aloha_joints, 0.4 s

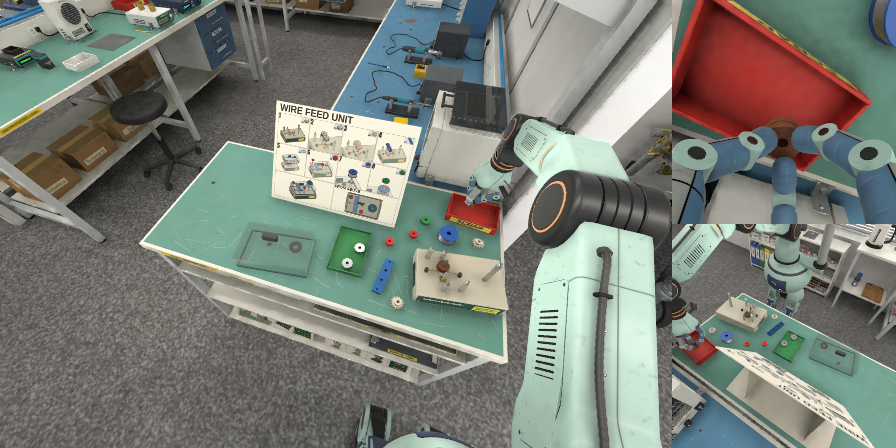R joints 1 58 49 4 61 -90, 686 0 894, 9 6 -99, 6 100 7, 15, tips 0 -14 147, 13 7 147, -14 8 147. Torso joints 284. Base. Camera 41 232 1525, 55 18 -82, 31 -95 0
[0.023, 1.017, 0.850, 0.075, 1.062, -1.566, 0.10, 0.000, -0.014, 0.147, 0.013, 0.007, 0.147, -0.014, 0.008, 0.147, 0.284, 0.000, 0.000, 0.000]

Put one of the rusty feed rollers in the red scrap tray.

[0.020, 1.025, 0.918, 0.078, 0.987, -1.569, 0.00, 0.000, -0.004, 0.142, 0.000, -0.001, 0.139, 0.000, 0.000, 0.139, 0.284, 0.000, 0.000, 0.000]
